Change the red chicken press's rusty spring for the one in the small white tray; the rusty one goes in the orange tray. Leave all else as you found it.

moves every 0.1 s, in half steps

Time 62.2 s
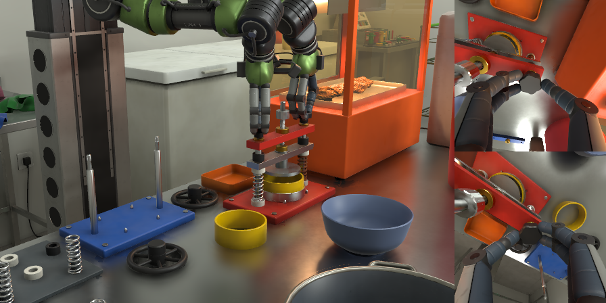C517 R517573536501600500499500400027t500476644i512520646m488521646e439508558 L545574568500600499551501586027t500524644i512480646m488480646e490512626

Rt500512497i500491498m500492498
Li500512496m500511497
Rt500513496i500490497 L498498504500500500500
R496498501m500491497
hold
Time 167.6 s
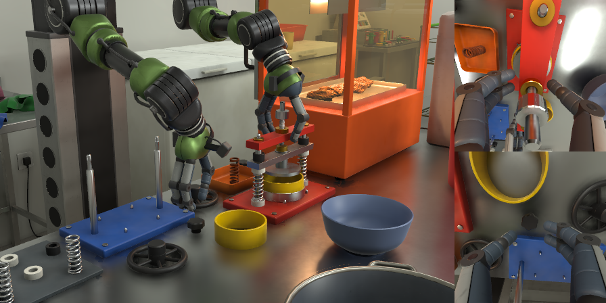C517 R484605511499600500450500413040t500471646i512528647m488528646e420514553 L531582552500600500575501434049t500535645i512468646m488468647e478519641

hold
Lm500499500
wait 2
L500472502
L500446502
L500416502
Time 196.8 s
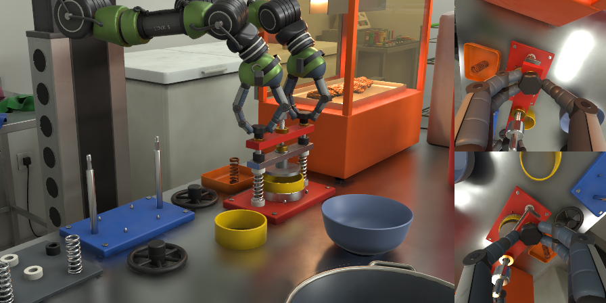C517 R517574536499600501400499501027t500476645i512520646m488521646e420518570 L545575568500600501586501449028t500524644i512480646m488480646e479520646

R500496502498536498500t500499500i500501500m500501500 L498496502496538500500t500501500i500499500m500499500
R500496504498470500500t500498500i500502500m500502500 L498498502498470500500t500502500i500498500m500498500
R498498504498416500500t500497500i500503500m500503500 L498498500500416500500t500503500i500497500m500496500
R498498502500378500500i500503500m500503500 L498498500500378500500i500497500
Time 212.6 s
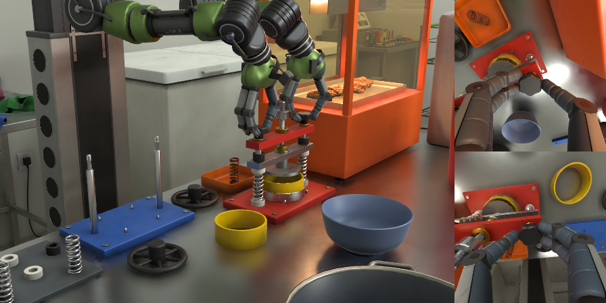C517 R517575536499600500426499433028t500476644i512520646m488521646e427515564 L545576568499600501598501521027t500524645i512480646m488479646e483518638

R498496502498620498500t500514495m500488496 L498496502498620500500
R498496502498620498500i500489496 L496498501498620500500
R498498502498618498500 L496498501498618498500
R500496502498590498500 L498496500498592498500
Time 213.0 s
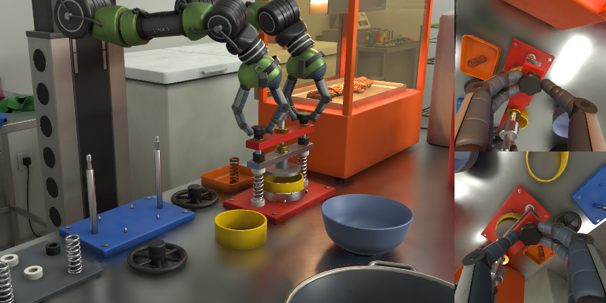C517 R517575536499600500400499498027t500476644i512520646m488520646e420518570 L545575568500600501588501452027t500524645i512480646m488480646e479520646

R500496502498552498500
L498496500498520500500
hold
hold
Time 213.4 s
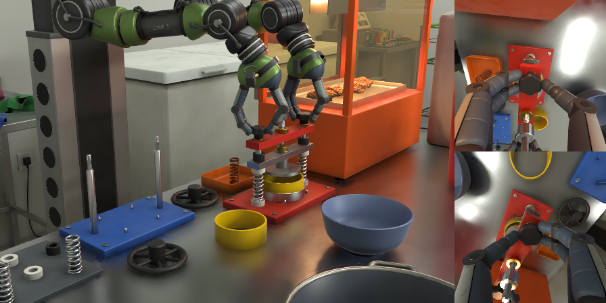C517 R517575536500600500402500520027t500476644i512520646m488521646e419519571 L545575568500600501574500433027t500524645i512480646m488480646e479521648

Rt500512497i500490497m500489497 Lt500487496i500510497m500509497
R498496502500492500500t500505499i500495499m500495499 L500498502500492500500t500494499i500505499m500504499
R498496502500458500500t500499500i500501500m500501500 L500498502500456500500t500501500i500499500m500499500
R498496502500416500500t500498500i500502500m500502500 L498498502500416500500t500502500i500498500m500499500
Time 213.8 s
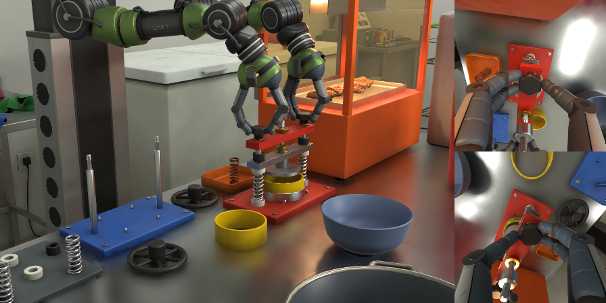C517 R517575536500600500401500514029t500475645i512521647m488521647e419519571 L545575568500600500579500438029t500525645i512479647m488478646e479521647

R498498502500382500500t500498500i500503500m500503500 L498498502500382500500t500503500i500497500m500498500
R498498502500364500500t500498500i500503500m500503500 L498498502500364498500t500503500i500496500m500497500
R500498502500356500500 L500498502500356498500
R500498500502352498500t500500501i500498500m500498500 L500498500500352498500t500499500i500502500m500502500
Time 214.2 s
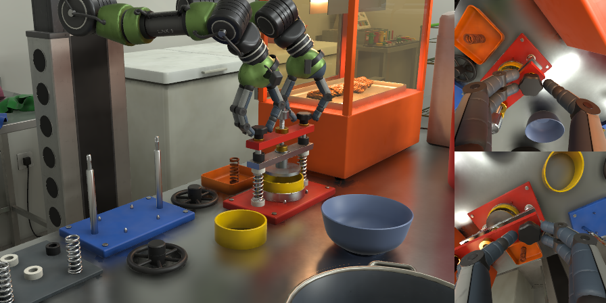C517 R517575536499600499412499452035t500472645i512524647m488524646e425516565 L545575568499600500600501498035t500528645i512476647m488476647e482519640

R500498500502352500500t500504501i500497500m500497500 L500498500500352498500t500496500i500504500
R498498500502352500500 L500498502502352498500
R500496504502386500500t500505500 L500496504502386500500t500496500m500501500
R498496504502436500500t500504498i500496499m500497499 L500496504502436500500t500497499i500503499m500503499
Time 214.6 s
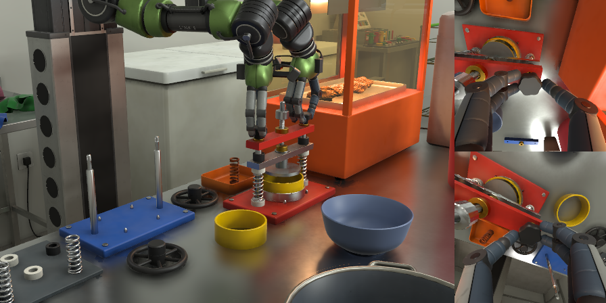C517 R517575536501600499489499401031t500474646i512522647m488522647e438508558 L546575568501600500559500581031t500525645i512478647m488477647e489513627

R498496504500504500500t500510496i500492497m500492497 L498498504500504500500t500492498i500508498m500508498
R498498502500560500500t500513495i500488496m500488496 L498498502500560502500t500487496i500513496m500513496
R498496502500580500500t500514495i500488496m500488496 L498498502500580502500t500486495i500514495m500513495
R498496502500570500500 L498498502500570500500t500486495i500514495m500513496
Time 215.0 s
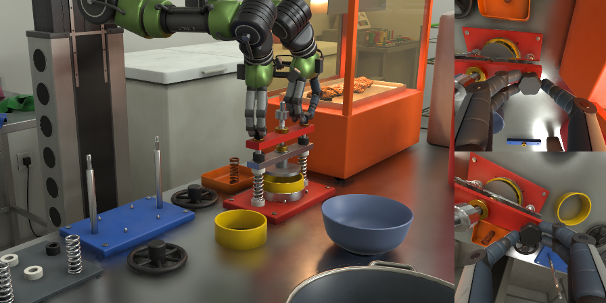C517 R517575536500600500478500402027t500476645i512521646m488521646e435510559 L546575568500600500568500574028t500523645i512479647m488479646e487514630

R498496502500552500500t500514495i500488496m500487496 L498498502500552500500
R498496502500544500500 L498498502500544500500t500487496i500513496
R498496502500542500500 L498496504500542500500
R498496502500542500500 L498496504500542500500
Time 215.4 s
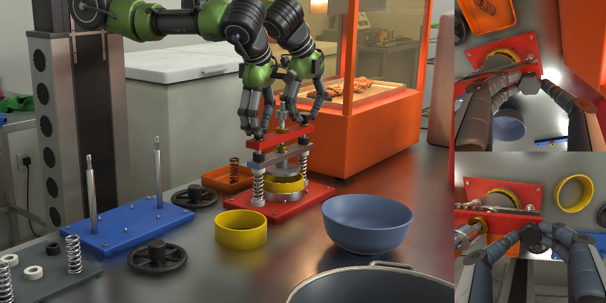C517 R517575536500600500446500416027t500476645i512520646m488521646e431513562 L546576568500600501589500545027t500523645i512479646m488479646e485516634

R498496502500540498500 L498498504498540500500
R498496502500540498500 L498498502500540500500
R498496502498540498500 L498498502500540500500
R498496502498542500500 L498498502500540500500t500488496m500512496
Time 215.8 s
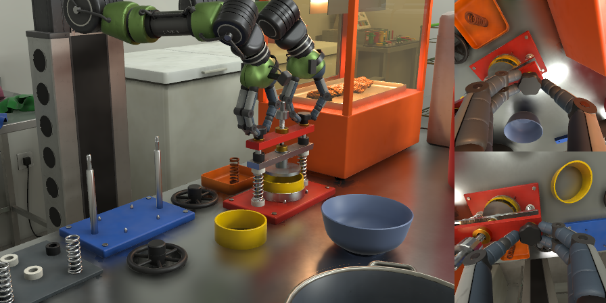C517 R517575536500600500428500431027t500476645i512520646m488521646e427515564 L546576568500600501597500523027t500523645i512479647m488479646e483518637

R498496502500542500500 L498498504498540500500
R498496502500542500500 L498498504498542500500
R498496502500560500500 L498498502500560500500m500511497
R498496500498586500500 L498498502500586500500
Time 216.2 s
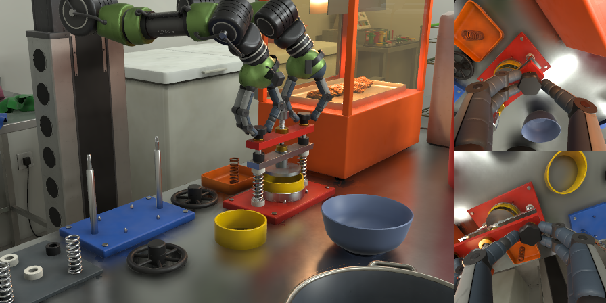C517 R517575536500600500415500447027t500476645i512520646m488520646e424517566 L546576568500600500600500502027t500523645i512479646m488479646e481519641

R498496502500610500500 L498498502500606500500
R496498503500618498500 L498498504498616500500
R497496506500592498500i500492498 L498498502498592500500
R499496510498554498500
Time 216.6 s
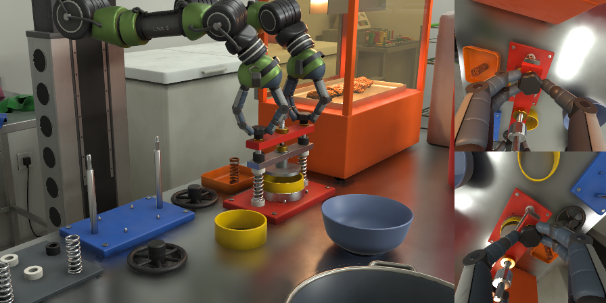C517 R517575535500600500400500506026t500476644i512517645m488522646e419519570 L545576567500600501583501445027t500524645i512479647m488480646e479521647

R499498508i500495498m500485495
R499498508
Lm500508497
hold
hold
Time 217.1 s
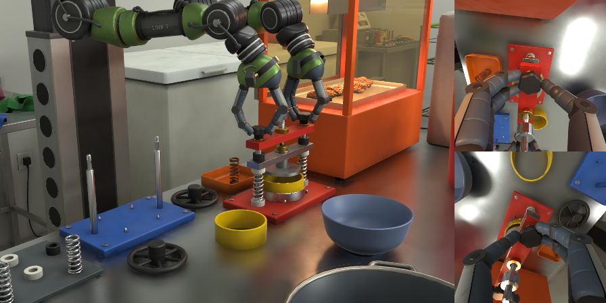C517 R517575535500600499402501520026t500476644i512517645m488522647e419519571 L545576567500600500575500434027t500524645i512479647m488481646e479521648

R500498504500500500500
hold
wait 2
R500498502500500500500
Rt500513496m500483494
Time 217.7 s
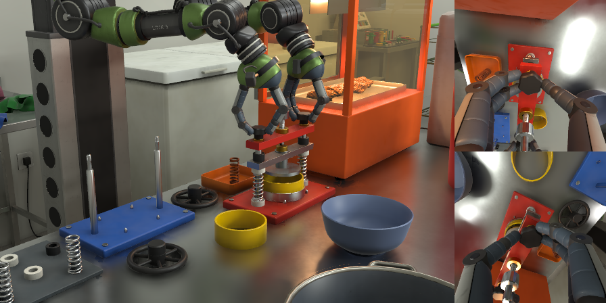C517 R517575534501600499402501519026t500477644i512517645m488523647e419519571 L545576567500600500575500434027t500524645i512479647m488481646e479521648

hold
R500498504
R500498502500500500500
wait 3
Ri500496499 Lt500488497i500512496m500507498
R499498506500498500500t500506499i500498500m500492498 L501498504500500500500t500494498i500506498m500503499
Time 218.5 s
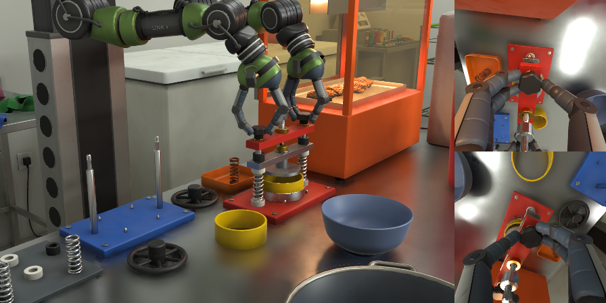C517 R517575534500600500402500519026t500477644i512517645m488523646e419519571 L545576567500600500575500434027t500524645i512479647m488481646e479521648

R499498510500496500500t500499500i500501500m500500501 L500498504500496500500t500501500i500500501m500499500
R499498510500494500500t500498500i500501500m500501500 L500496504500492500500t500502500i500499500m500498500
R499496510500492500500t500497500i500503500m500503500 L500494504500490500500t500503500i500498500m500498500
R499490508t500497500i500504500m500504500 L500490504500492500500t500503500i500497500m500497500
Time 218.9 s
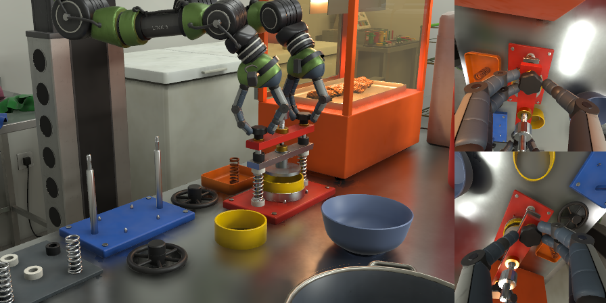C517 R517574535500600499401501515032t500474645i512520646m488525647e419519571 L545575567500600500578500437033t500527645i512476647m488478646e479521648

R497484508t500495500i500509500m500505500 L500482502t500505500i500493500m500492500
R498474504t500497500i500510500 L498474502t500503501m500492500
R498468502i500508500 L498468500
R498474500t500499501i500504501 L498474500m500498500
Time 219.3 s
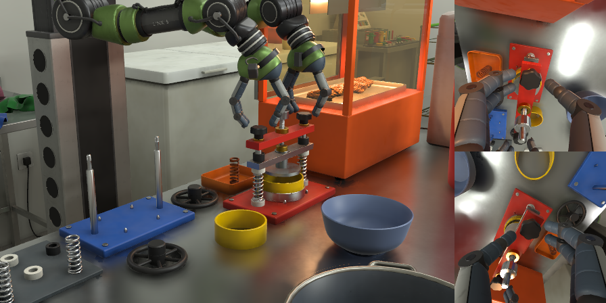C517 R517571536501600499401501514042t500470645i512529646m488529647e419519571 L545572568500600500579500438043t500531646i512470647m488471647e479521647

hold
hold
Ri500499500 L498498502
R498498502
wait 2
L498498502
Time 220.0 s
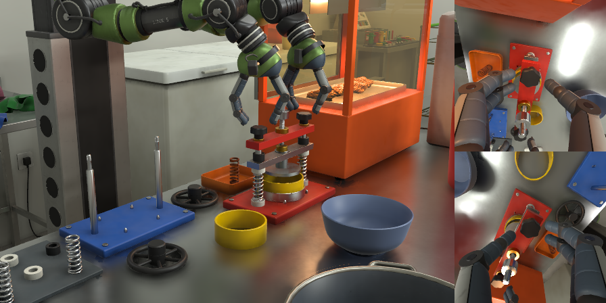C517 R517569536500600499401500514044t500469646i512530647m488530647e419519571 L545570568500600500579500438044t500531646i512470647m488470647e479521647

R496500501 L498498504
hold
hold
hold
R489478507490496499500 L485476508505500495500t500504500i500497500m500496500
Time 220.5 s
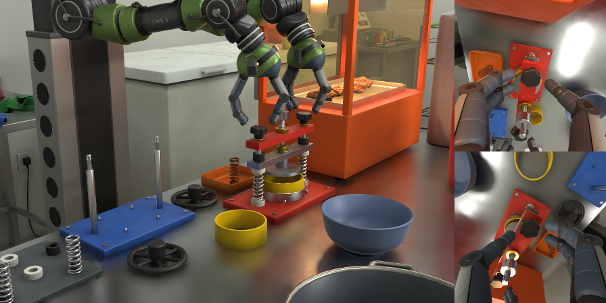C517 R517569536500600499401500514044t500469646i512530647m488530647e419519571 L545570568500600500579500438044t500531646i512470647m488470647e479521647

R474460515480490498500 L467454520511502491500t500512500i500489500m500488500
R440460529470482496500 L434436546516504488500t500513500i500488500m500487500
R408480541466476498500 L406434573518506486500m500491500
R381522550472472501500 L385444597516506488500
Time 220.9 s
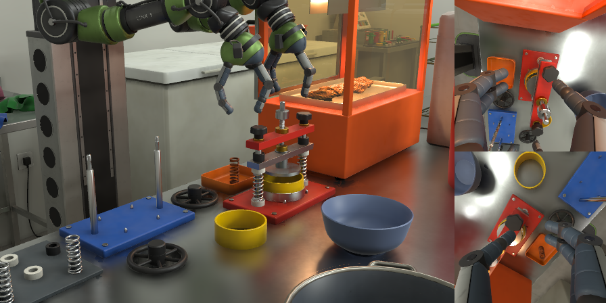C517 R507564540503598483400504503044t500469646i512530647m488530647e408522576 L534560576508599509577500436068t500543646i512458647m488458647e473522653

R371558553479468504500 L380456608511508493500
R377592547491468505500 L383472613506510501500
R392614541501468508500 L392482608497512506500
R417632534513470510500 L409488586486512514500
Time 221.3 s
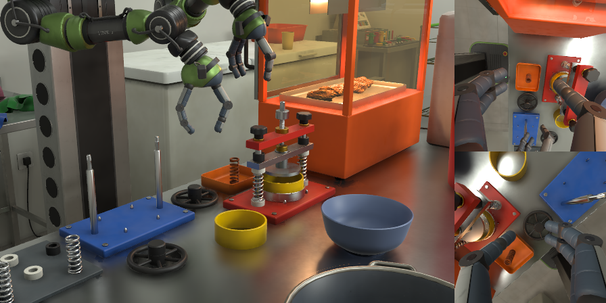C517 R486580548504598478401500483044t500469646i512530647m488530647e386523583 L514555595509599510573500432069t500544646i512458647m488458647e462522674

R442640529523472511500 L428488558479510520500
R473624521533476508500 L456490529482506518500
R497598512535482506500 L478494511
R508556503526490503500
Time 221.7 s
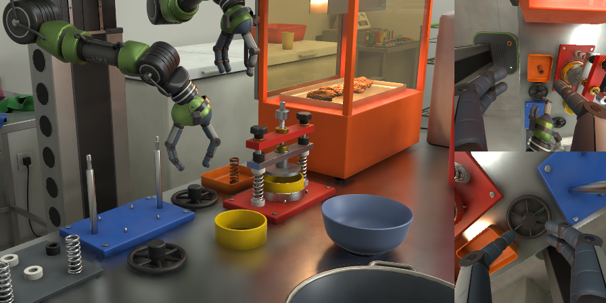C517 R481601552501600496405499470043t500469646i512530647m488530647e387523584 L507553600500600500571500429069t500544646i512458647m488458647e455519686

R506526501514494502500
hold
hold
hold
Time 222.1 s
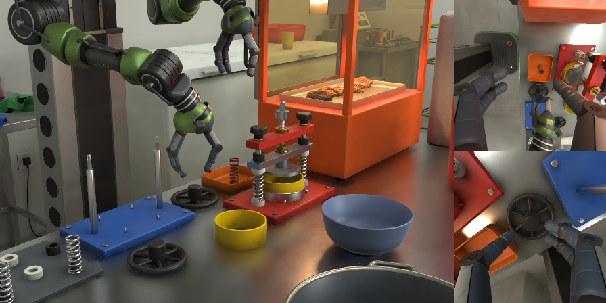C517 R482603552500600500405500468043t500469646i512530647m488530647e390523583 L507553600500600500571500429069t500544646i512458647m488458647e455519686

hold
hold
R500500498
R500500498
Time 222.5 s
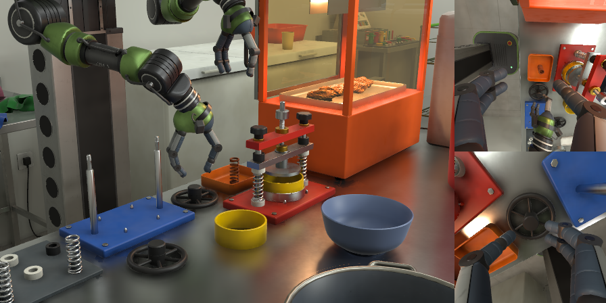C517 R482603552500600500405500468043t500469646i512530647m488530647e390523583 L507553600500600500571500429069t500544646i512458647m488458647e455519686

hold
hold
hold
R498514502
R498530502500502500500
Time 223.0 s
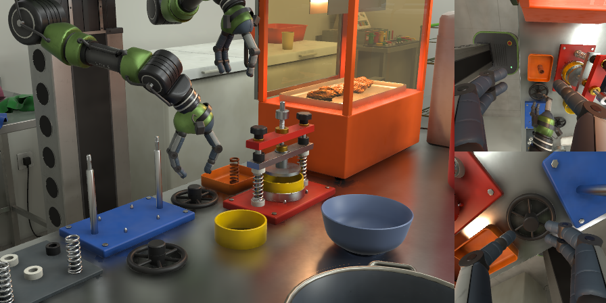C517 R482603552500600500405500468043t500469646i512530647m488530647e391523582 L507553600500600500571500429069t500544646i512458647m488458647e455519686

R498546502
R498550502
R498550502
R498542502
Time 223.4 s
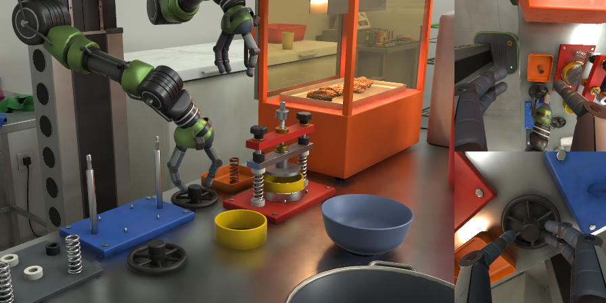C517 R482613552500600500405500469043t500469646i512530647m488530647e393523581 L507553600500600500571500429069t500544646i512458647m488458647e455519686

R498526502
R498512502
hold
Rt500504500i500495500m500495500
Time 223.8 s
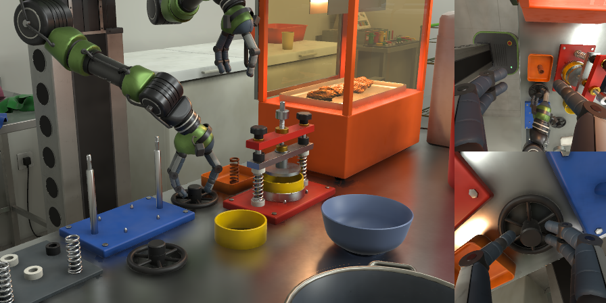C517 R482615552500600500405500469043t500469646i512530647m488530647e394523581 L507553600500600500571500429069t500544646i512458647m488458647e455519686

Rt500505500m500494500
Rt500505500i500495500m500494500
Rt500505500i500495500m500494500
Rt500505500i500495500m500494500
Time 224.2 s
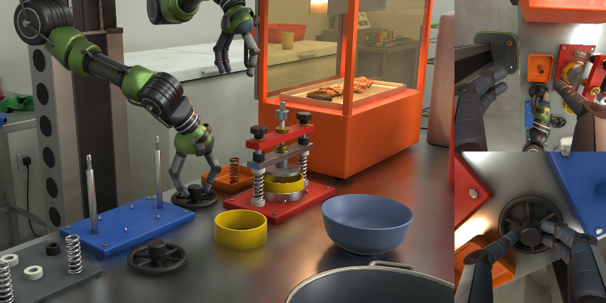C517 R482615552500600500405500469032t500475646i512524647m488523647e394523581 L507553600500600500571500429069t500544646i512458647m488458647e455519686

Rt500505500i500495500m500494500
Rt500505500i500495500m500494500
Rt500500499i500498500m500499499
Rt500507497i500495498m500494497
Rt500514495i500491497m500489496
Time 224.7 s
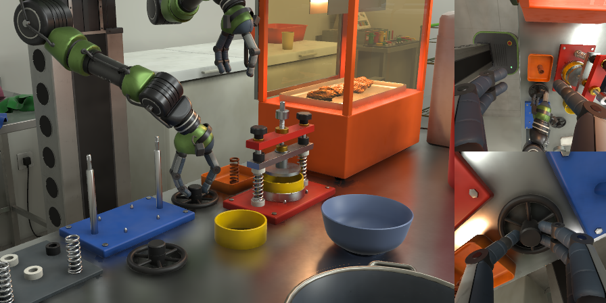C517 R482615552500600500405500469025t500478645i512520647m488520647e394523581 L507553600500600500571500429069t500544646i512458647m488458647e455519686

Rt500519493i500487495m500485495
hold
Rt500514495i500489496m500487496
Rt500511496i500491497m500489496
hold
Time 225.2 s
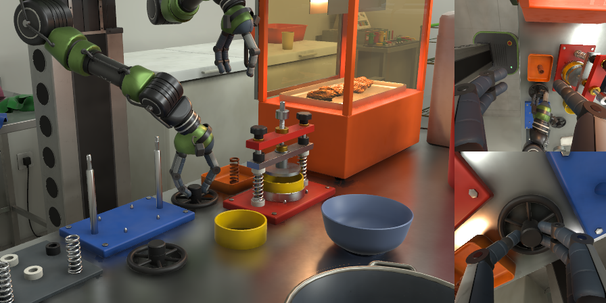C517 R482615552500600500405500469023t500479645i512520646m488519647e394523581 L507553600500600500571500429069t500544646i512458647m488458647e455519686

hold
R500480502m500489497
R501460504
R507432509
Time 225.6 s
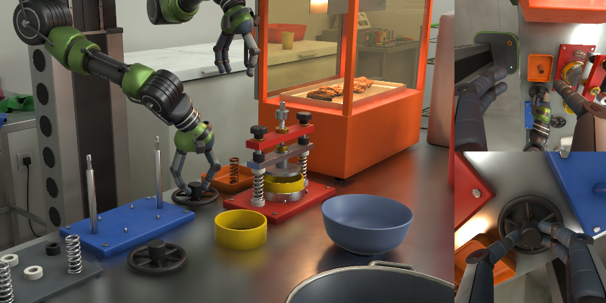C517 R482613552500600500405500469023t500479645i512520646m488519647e393523581 L507553600500600500571500429069t500544646i512458647m488458647e455519686

R514410514
R526390515t500513496i500490497m500488496
R537382515t500515495i500489496m500487495
R545380512500500502500t500516494i500487496m500485495
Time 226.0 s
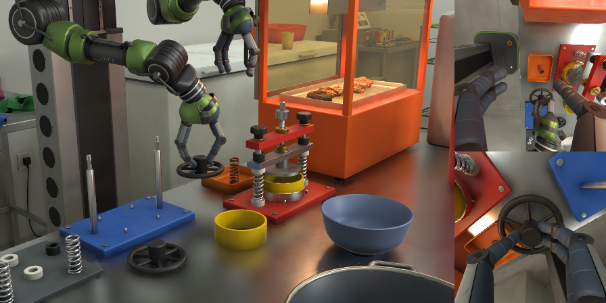C517 R485598554500600500405500469023t500479645i512520646m488519647e391523582 L507553600500600500571500429069t500544646i512458647m488458647e455519686

R552380506
R558382501
R563384498
R569386494
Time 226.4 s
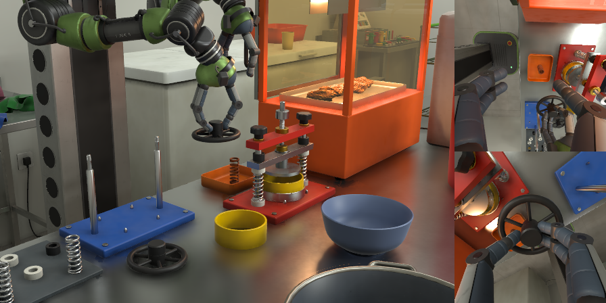C517 R496575555500600500405499469023t500479645i512520646m488519647e398523579 L507553600500600500571500429069t500544646i512458647m488458647e455519686

R573390493
R580396490
R588404487
R596418488
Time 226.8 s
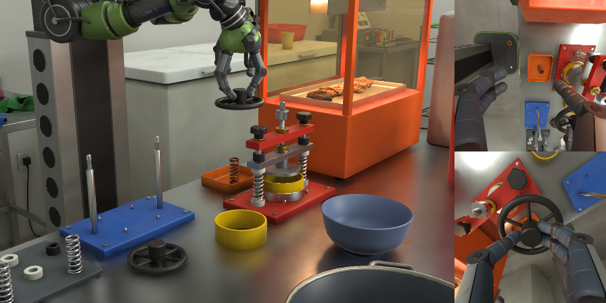C517 R508559553499600500405499469023t500479645i512520646m488519647e413521574 L507553600500600500571500429069t500544646i512458647m488458647e455519686

R600434488
R594462493
R581490500
R558518505
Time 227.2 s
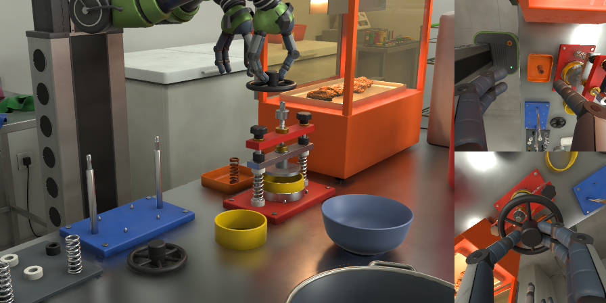C517 R526549551499600500405499469023t500479645i512520646m488519647e430515570 L507553600500600500571500429069t500544646i512458647m488458647e455519686

R537532507
R516528504
hold
hold
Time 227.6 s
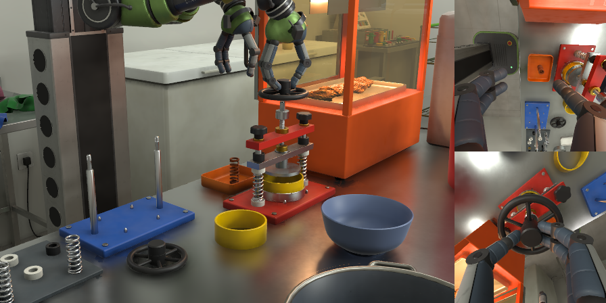C517 R532554552499600500405499469023t500479645i512520646m488519647e433513570 L507553600500600500571500429069t500544646i512458647m488458647e455519686

R498498500
hold
R498498500
R496502500
R496504498
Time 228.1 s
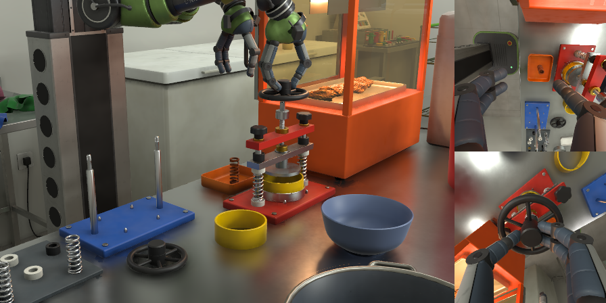C517 R532554552499600500405499469023t500479645i512520646m488519647e433513570 L507553600500600500571500429069t500544646i512458647m488458647e455519686

R496508498
R498508500
R498510502
R498510502
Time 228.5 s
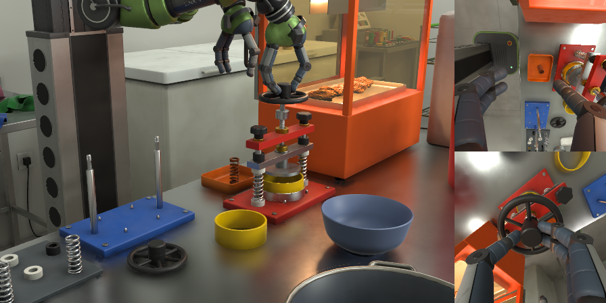C517 R532556552499600500405499469023t500479645i512520646m488519647e433513570 L507553600500600500571500429069t500544646i512458647m488458647e455519686

R498510502
R496508500
R496506500
hold
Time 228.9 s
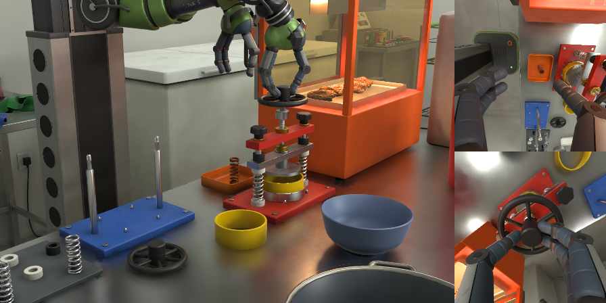C517 R531558552499600500405499469023t500480645i512520646m488519647e433514570 L507553600500600500571500429069t500544646i512458647m488458647e455519686

hold
hold
hold
hold
